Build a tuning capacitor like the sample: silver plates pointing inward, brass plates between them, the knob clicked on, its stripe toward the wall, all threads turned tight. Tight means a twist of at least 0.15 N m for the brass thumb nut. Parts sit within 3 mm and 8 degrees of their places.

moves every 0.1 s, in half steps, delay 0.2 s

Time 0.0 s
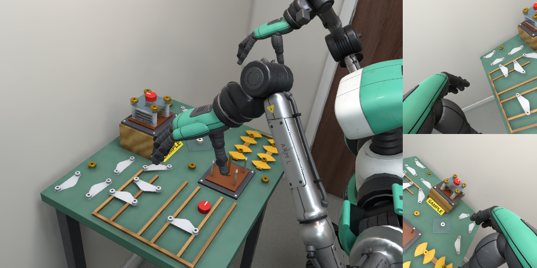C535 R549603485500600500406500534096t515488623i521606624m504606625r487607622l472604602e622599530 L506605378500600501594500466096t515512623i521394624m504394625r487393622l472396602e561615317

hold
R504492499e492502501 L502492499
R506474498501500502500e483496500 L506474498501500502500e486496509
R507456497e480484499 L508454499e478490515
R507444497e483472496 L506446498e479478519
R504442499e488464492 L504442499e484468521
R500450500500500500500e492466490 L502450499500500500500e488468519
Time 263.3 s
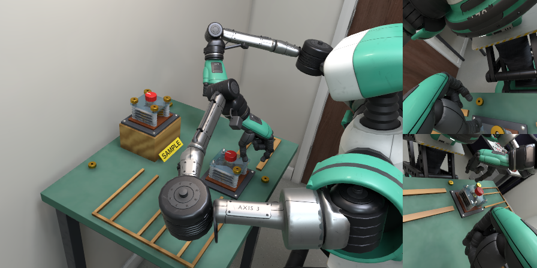C535 R527651507501600500515500401000t521544580i518548625m506544574r490540566l477539560e600610523 L553655446500600500401500488020t515478624i515429625m506456574r490460566l478461560e504626370

L531538510
L514526503502496499500
hold
L500502500
hold
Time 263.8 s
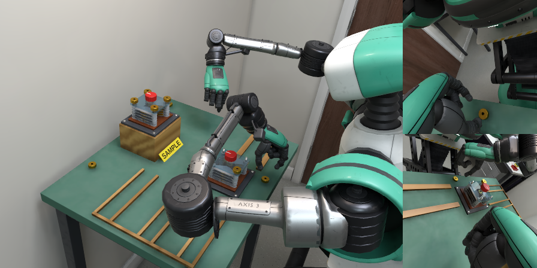C535 R528654508500600500515500401000t521544580i518548625m506544574r490540566l477539560e601611524 L561663449500600500402500482020t515478624i515429625m506456574r490460566l478461560e505629373

hold
L500508500
L500516500
L500526500
L500532500
L500532500
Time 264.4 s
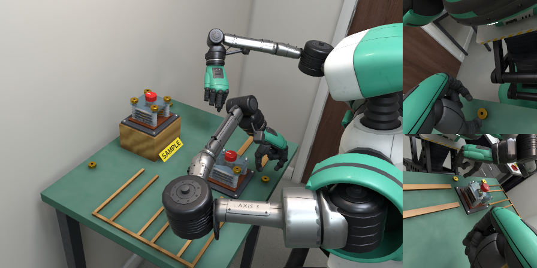C535 R528654508500600500515500401000t521544580i518548625m506544574r490540566l477539560e601611524 L561665449500600500402500482020t515478624i515429625m506456574r490460566l478461560e506631372

L500528500
L500522500
L500516500
hold
R500500500
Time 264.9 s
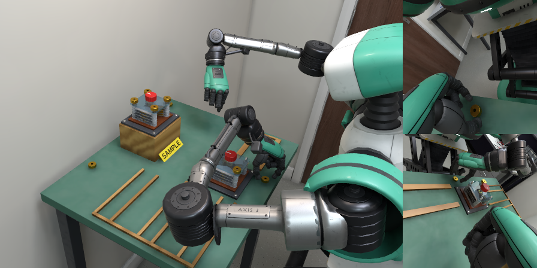C535 R528654508500600500515500401000t521544580i518548625m506544574r490540566l477539560e601611524 L561673449500600500402500482020t515478624i515429625m506456574r490460566l478461560e506634372

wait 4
L502500499
hold
hold
L502498499
hold
hold
L500502500
L500504500
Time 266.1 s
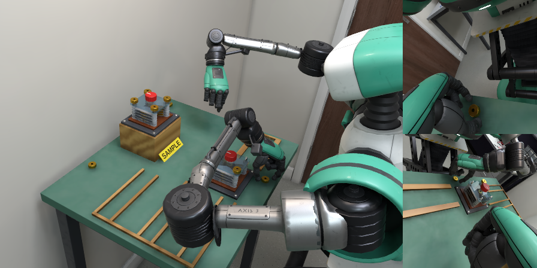C535 R528654508500600500515500401000t521544580i518548625m506544574r490540566l477539560e601611523 L561673449500600500402500482020t515478624i515429625m506456574r490460566l478461560e506634372

L500506500
L500506500
L500506500
L499506498
L500500500
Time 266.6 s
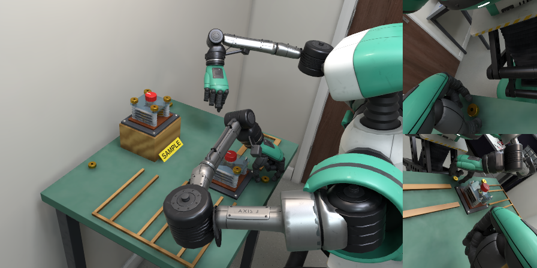C535 R528654508500600500515500401000t521544580i518548625m506544574r490540566l477539560e601611523 L561675449500600500402500482020t515478624i515429625m506456574r490460566l478461560e506635372

hold
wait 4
L499498498i499500501
L499496498t500498500i500502500
Lt500496500i500505500
Li500507500
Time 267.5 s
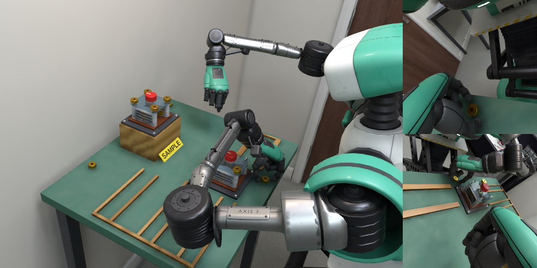C535 R528654508500600500515500401000t521544580i518548625m506544574r490540566l477539560e601611523 L561674449500600500402500482020t515478624i515428626m506456574r490460566l478461560e506635371

Lt500497500i500505500
Lt499497501i500506500
Li501506500
Lt500496500i501506500
Lt500494500i500502500
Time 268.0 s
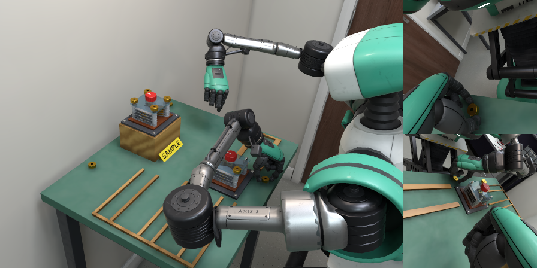C535 R528654508500600500515500401000t521544580i518548625m506544574r490540566l477539560e601611523 L561674449500600500402500482011t515473624i515436626m507456574r490460566l478461560e506635371

Lt501494498i501505498
Lt501488497i501512496m500500498r500499498l501499498
Lt502483494i503518493m500500497r500500497
Li503518493m500500497l501499497
Lt501482495m500500497r500500497
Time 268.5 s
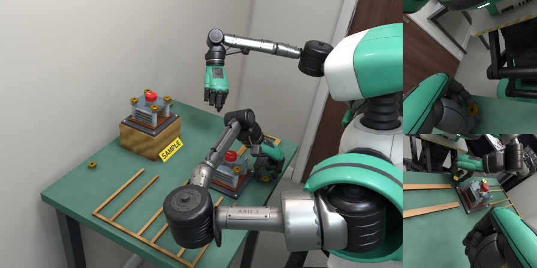C535 R528654508500600500515500401000t521544580i518548625m506544574r490540566l477539560e601611523 L561674449500600500402500482008t515471624i515439626m507456573r490460565l479461559e506635371

L502492499m500500497r500500497l500500498
L502482499m500500497r500500497l500500498
L500472500t502482494i502517494m500500497r500500497l500500498
L500468500
L500472500m500500497r500499497l500499498
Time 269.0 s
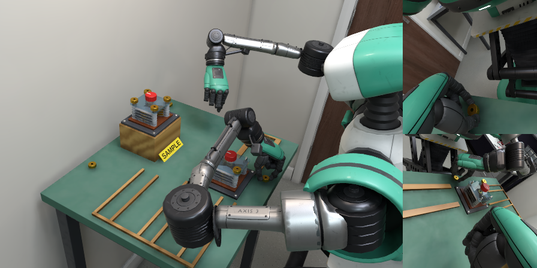C535 R528654508500600500515500401000t521544580i518548625m506544574r490540566l477539560e601611523 L561672449500600500402500482008t515471625i516440625m507456568r490460561l479460555e506633372

L500480500
L500490500
Lt502483495m500499498r499499498l500499498
hold
hold
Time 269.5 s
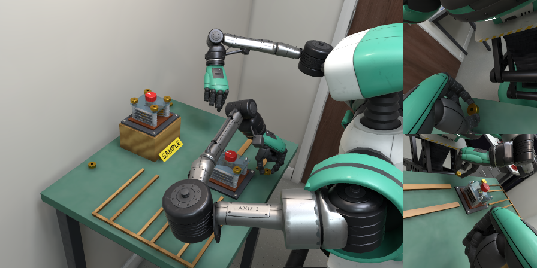C535 R528654508500600500515500401000t521544580i518548625m506544574r490540566l477539560e601611523 L561667449500600500402500482007t515470624i515439625m507456565r490459557l479459553e506632372

L496486501m500500499r500498499
L489470504
L476446509
L464428513501500497500e495466508
L448422522e495462510
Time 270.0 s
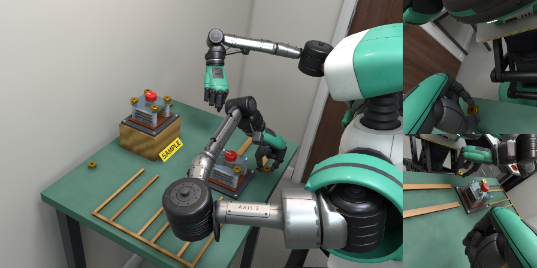C535 R528654508500600500515500401000t521544580i518548625m506544574r490540566l477539560e601611523 L559663450500600500402500482008t515470624i515439625m507455563r490457556l478458551e505629373

L433430527503500497500e499466513
L420450532503500497500
L413476535503500497500
L420504532
L435522526502500499500
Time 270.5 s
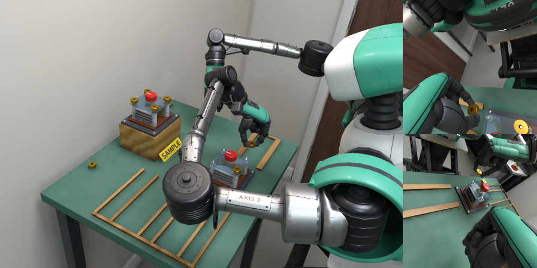C535 R528654508500600500515500401000t521544580i518548625m506544574r490540566l477539560e601611523 L543646456503600503402503482008t515470624i515439625m507455563r490457555l478458551e505623377

L458526518
L478522508
L493512503
L498504501
hold
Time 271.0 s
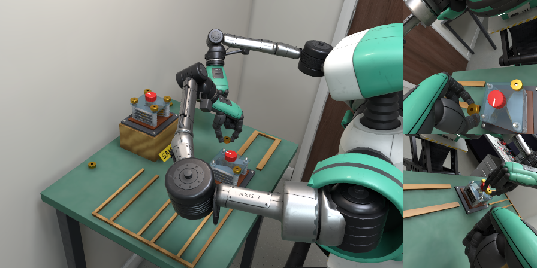C535 R528654508500600500515500401000t521544580i518548625m506544574r490540566l477539560e601611523 L530651461504600504402504482008t515470624i515439625m507455563r490457555l478458551e506624379

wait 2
L502502499
L500508500503500501500e498498494
L500512500
L500510500503500501500
L502510499503500501500
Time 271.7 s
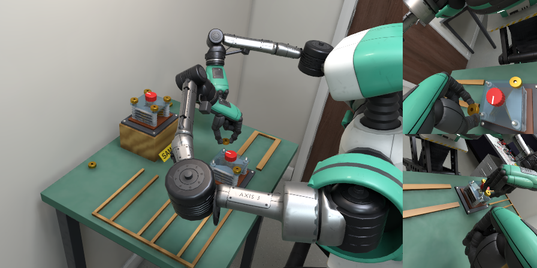C535 R528654508500600500515500401000t521544580i518548625m506544574r490540566l477539560e601611523 L530652462503600505402504482008t515470624i515439625m507455563r490457555l478458551e506624379

L502510499
L500510500501500502500
L500508500
L500506500t500483495i503518493
L500506500
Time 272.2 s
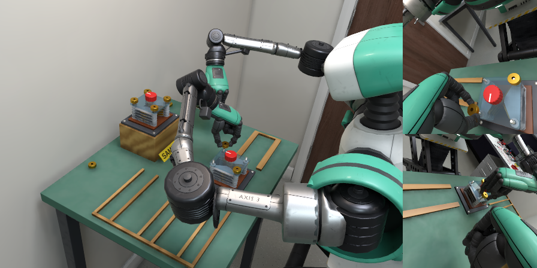C535 R528654508500600500515500401000t521544580i518548625m506544574r490540566l477539560e601611523 L530655462502600506402503483008t515470624i515439625m507455563r490457555l478458551e506626378

L500506500
L502504499
L502504499
L500504500
L500504500
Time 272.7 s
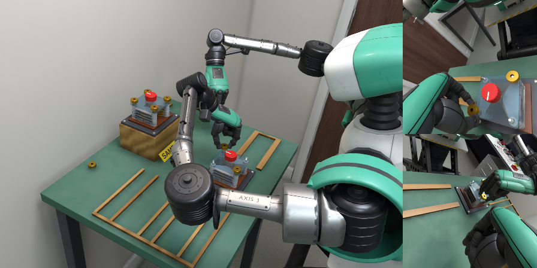C535 R528654508500600500515500401000t521544580i518548625m506544574r490540566l477539560e601611523 L530656462502600506402503483008t514470624i516440625m507455563r490457555l478458551e506626378

L502504499
hold
L500504500t503482495i503517494
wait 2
L500500500
hold
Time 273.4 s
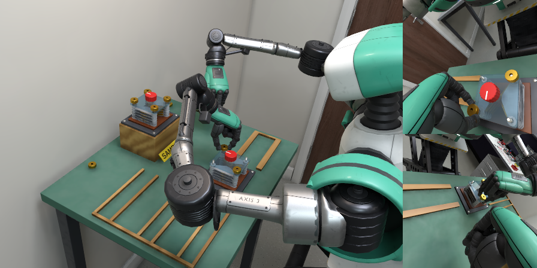C535 R528654508500600500515500401000t521544580i518548625m506544574r490540566l477539560e601611523 L529657462502600506402503483008t514470624i516440625m507455563r490457555l478458551e506627378

hold
L502500499
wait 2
Lt501490497i501510497
Lt500499500i500501500
Lt500501500i500499500
Lt500501500i500498500
Lt500502500i500498500
Lt500502500i500497500
Lt501505500i500494500m500500502r500501502l500501501
Lt501503500m500501507r500502506l501502505
Lt501501500m499500507r500502504l500501504
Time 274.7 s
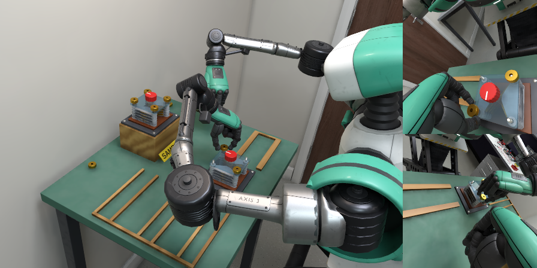C535 R528654508500600500515500401000t521544580i518548625m506544574r490540566l477539560e601611523 L530657462502600506402503483015t514475625i516435626m507455563r490457556l478459551e506627378

Li500498500m499500506r500503504l500501503
L491500510496500501500m500501505r500502504l500500502
L470500528491500504500m500501504
L467500525489500504500i499500500m500500502l501500502
L489500493m500500501r500500502
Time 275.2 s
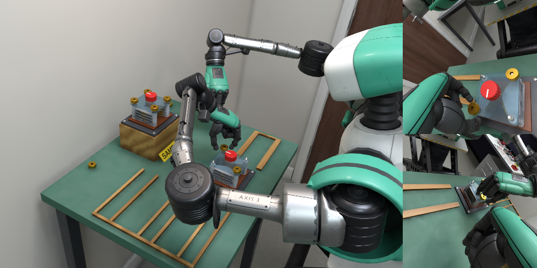C535 R528654508500600500515500401000t521544580i518548625m506544574r490540566l477539560e601611523 L527657464501600503402501482017t515476625i516430626m506457573r490461563l478460556e507626382

L507498461m500500501l500500502
L507498444r500499501
L517498453i501506499r500499501
L546500481i501508499e496502484
L556500513i500503500l501501501e502498512
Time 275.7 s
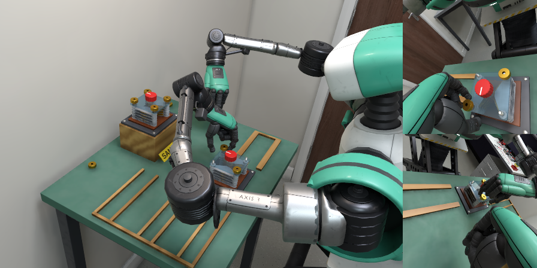C535 R528654508500600500515500401000t521544580i518548625m506544574r490540566l477539560e601611524 L527657457500600500402500482018t515476625i515429626m506457574r490460565l478460559e506627376

L530500536i501500500
L500500547i500499500
L492500552
L481500546t490496499
L457500522t489490498
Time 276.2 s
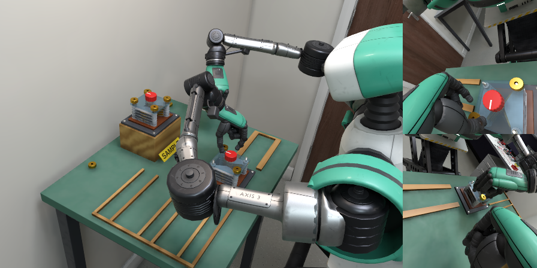C535 R527654507500600501515501401000t521544580i518548625m506544574r490540566l477539560e601611523 L532657464500600500402500482025t523484626i515431625m506457574r490460566l479461560e508626383

L447498490t496494499
L473498463t500499500
L500500449t502501500e484502452
L507500446
L517500455i501506499
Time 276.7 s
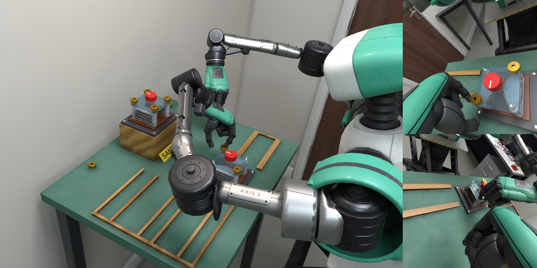C535 R528654508500600500515500401000t521544580i518548625m506544574r490540566l477539560e601611524 L526657462500600501402500482019t514475624i514425626m506457574r490460566l479461560e507625381

L547500482i502507499
L555500511i500502500
L529500536
L501500549
L493498554
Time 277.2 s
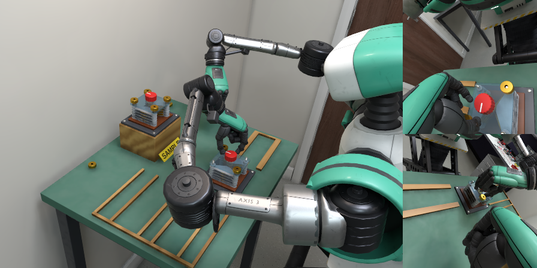C535 R528654508500600500515500401000t521544580i518548625m506544574r490540566l477539560e601611523 L534658461500600500402500482018t521477624i515431626m506457574r490460566l479461560e506627379

L481500546t490497500
L455500523t489491499e504488518
L447500490t496494500e494490489
L473498463t500498500e487500466
L500500449t502500500e485508454
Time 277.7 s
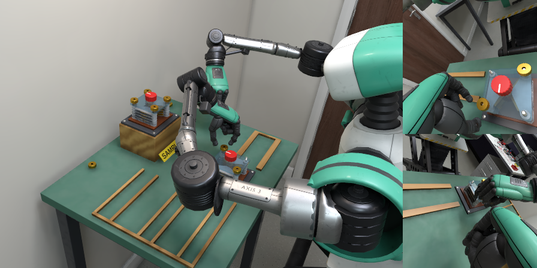C535 R528654509500600500515500401000t521544580i518548625m506544574r490540566l477539560e601611524 L526658467500600500402500482017t513475624i515431626m506457574r490460566l479461560e508624385

L506500447e485508450
L515500456e489506459
L547498482i501507499e497506486
L557500511e504504518
L530500536i500501500e509498535
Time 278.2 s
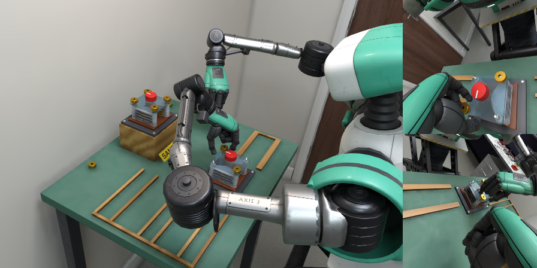C535 R527654508500600500515500401000t521544580i518548625m506544574r490540566l477539560e601611524 L532658457500600500402500482016t515475624i515431625m506457574r490460566l479461560e505626375

L500500547i500499500
L493500554
L479500546t490498500
L453500524t489492499
L448500492t494493499
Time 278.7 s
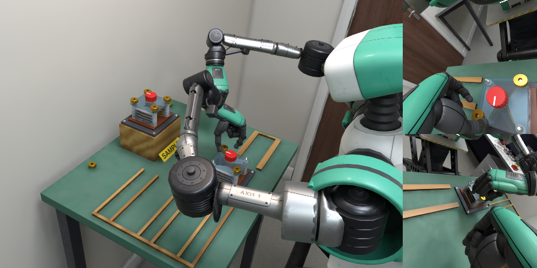C535 R527654507500600501515501401000t521544580i518548625m506544574r490540566l477539560e601611523 L531658466500600500402500482022t518481625i515430625m506457574r490460566l479461560e508625385

L473498463t499498500
L500498449
L507498446t501501500i500501500e485502448
L508500465499500498500t501501500i501507499
L515502507500500494500i501508499
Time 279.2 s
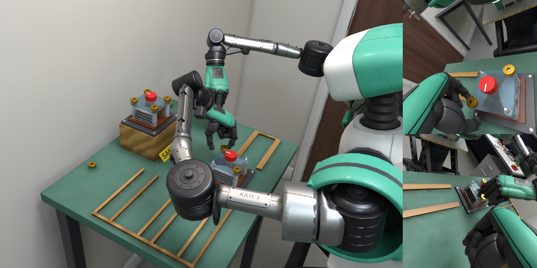C535 R528654508500600500515500401000t521544580i518548625m506544574r490540566l477539560e601611524 L526658458500600500402500482018t514475624i515428626m506457574r490460566l479461560e506626378

L521502533i501502500
L514500527500502496500
Li500499500
hold
L499500498
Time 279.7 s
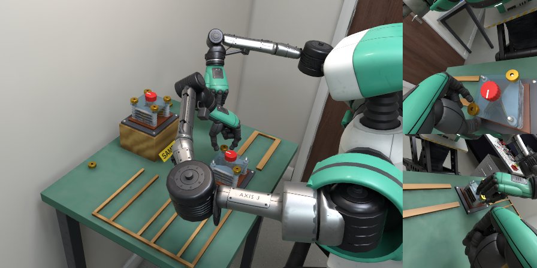C535 R528654508500600500515500401000t521544580i518548625m506544574r490540566l477539560e601611524 L529658462504600501402504483017t515476624i516431625m506457574r490460566l479461560e507627381

L500500500
hold
hold
L481498518500500504500
L466496530498500507500
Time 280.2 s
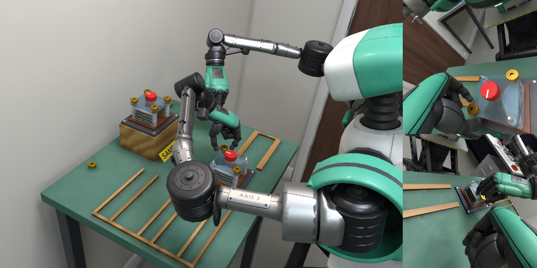C535 R528654508500600500515500401000t521544580i518548625m506544574r490540566l477539560e601611523 L529658462504600501402504483017t515476624i515431625m506457574r490460566l479461560e507627381

L479496508
L500498472
L507498450501498502500e483502449
L509500445i501504500
L535500468i501508500
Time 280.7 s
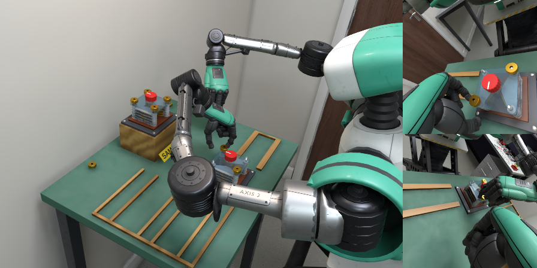C535 R528654508500600500515500401000t521544580i518548625m506544574r490540566l477539560e601611524 L526657461500600500402500483020t515476624i514425626m506457574r490460566l479461560e506626380

L559498499
L543500529i500501500
L510500543
L494500552
L489500551i500499500
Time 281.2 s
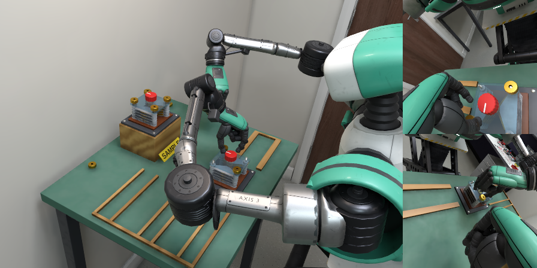C535 R528654508500600500515500401000t521544580i518548625m506544574r490540566l477539560e601611524 L534657461500600500402500482019t522478625i515432626m506457574r490460566l479461560e507626380

L468500533t489492499
L444500504t493491498e500486504
L458498473t499497500
L491498452t502500500
L507500446
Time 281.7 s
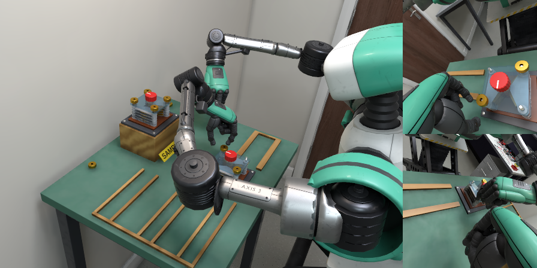C535 R528654508500600500515500401000t521544580i518548625m506544574r490540566l477539560e601610524 L525657466500600500402500482016t512474624i515431626m506457574r490460566l479461560e508624384

L511500449i501504499
L534500472i501508499
L558500500
L542500527i500501500
L510500543
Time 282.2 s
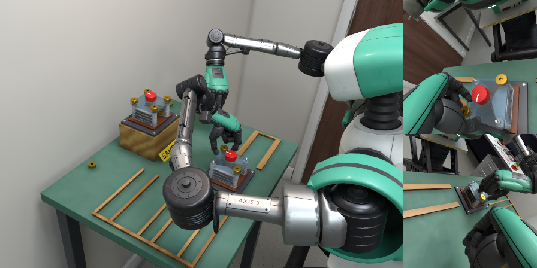C535 R527654508500600500515500401000t521544580i518548625m506544574r490540566l477539560e601611523 L532658457500600500402500482016t515475624i515431625m506457574r490460566l479461560e506627376

L494500552e514486548
L490500553t492498500
L468500533
L446500503t492491499
L458498473t499498499
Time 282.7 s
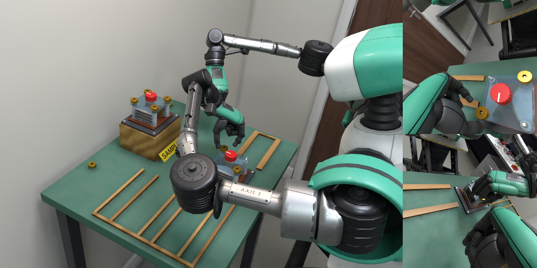C535 R527654508500600500515500401000t521544580i518548625m506544574r490540566l477539560e601610523 L530658468500600500402500482018t515477625i515431625m506457574r490460566l479461560e509625386

L491498454t501500500
L506500447
L510500447
L534500470i501507499e492502473
L558500500e499498503
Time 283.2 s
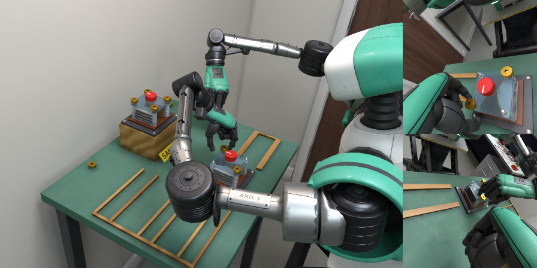C535 R528654508500600500515500401000t521544580i518548625m506544574r490540566l477539560e601610524 L527658457500600501402500482018t515476625i515429626m506457574r490460566l479461560e506627376

L542500527i500501500
L510498543
L494500552
L490500553
L468500533t489492499
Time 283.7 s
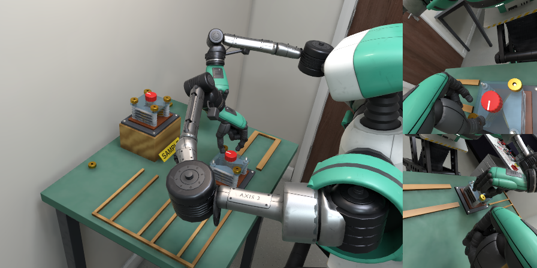C535 R527654508500600501515501401000t521544580i518548625m506544574r490540566l477539560e601611523 L533658463500600500402500482023t524482625i515431625m506457574r490460566l479461560e507626382

L446500503t493491498
L460500472t499498499
L491498454
L506498447t502502501e485502448
L509500450
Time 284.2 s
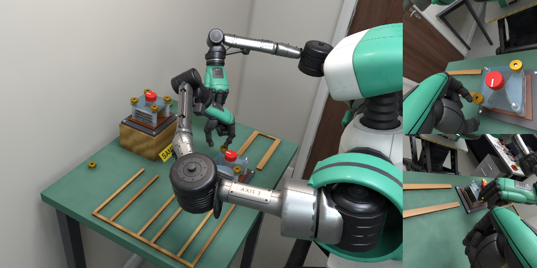C535 R528654508500600500515500401000t521544580i518548625m506544574r490540566l477539560e601611524 L526658463500600501402500482018t514475624i514427626m506457574r490460566l479461560e507626382

L534500470i501507499
L559500499t501500500i501505499
L542500527i500501500
L508500544
L494500552
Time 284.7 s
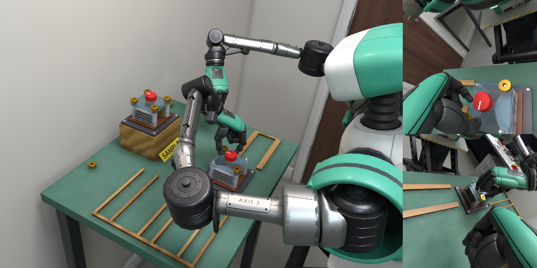C535 R527654508500600500515500401000t521544580i518548625m506544574r490540566l477539560e601610523 L534658459500600500402500482017t516476625i515431625m506457574r490460566l479461560e506627378

L496500553t492498499
L502500540t489492499
Lt493490498
Lt499497500
Lt501500500
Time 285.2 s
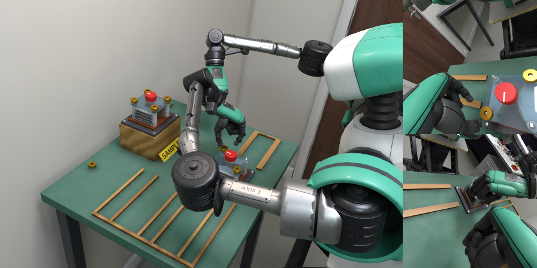C535 R528654508500600500515500401000t521544580i518548625m506544574r490540566l477539560e601610523 L533658469500600500402500482016t513475624i515431626m506457574r490460566l479461560e509626387

hold
Lt502501500
Lt501501500
L500500500
hold
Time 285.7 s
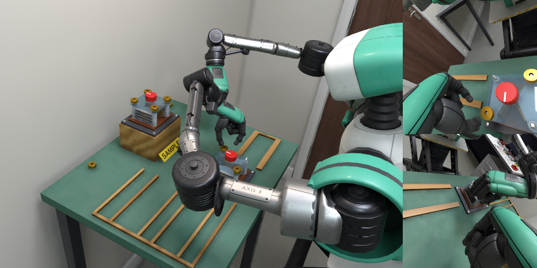C535 R528654508500600500515500401000t521544580i518548625m506544574r490540566l477539560e601610523 L533658469500600500402500482017t515476624i515431626m506457574r490460566l479461560e509626387

hold
L466498494
L437500485e492488490
L455500470
L493500458
L509498450
